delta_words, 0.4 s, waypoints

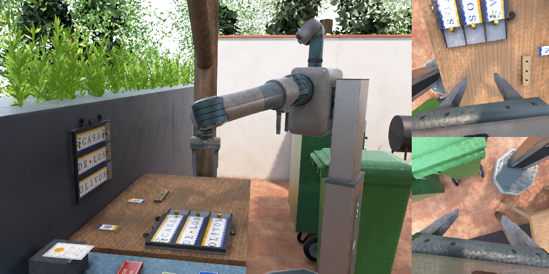R 483 331 2051, 0 100 0, -56 0 -83, 128. L 2 429 1424, 0 100 0, -99 0 15, 80. Base. Camera 1367, 0 18 98, 100 -1 0

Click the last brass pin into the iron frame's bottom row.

done
